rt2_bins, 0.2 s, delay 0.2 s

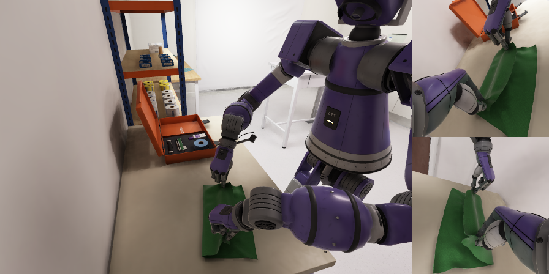R 402 -81 64, -1 0 -100, 77 64 -1, 0, tips 14 40 125, 19 53 126, 7 45 62, -10 43 56. L 487 106 61, 0 1 -100, -46 89 1, 0, tips 15 -37 125, 17 -52 126, 6 -45 63, -10 -43 56. Base. Camera 675 431 599, -32 -80 -50, -93 38 -1

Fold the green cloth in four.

0 114 134 112 128 128 128 255 128 128 128 128 128 128 128 128 128 128 128 128 116 134 114 128 128 128 255 128 128 128 128 128 128 128 128 128 128 128 128 128 128 128
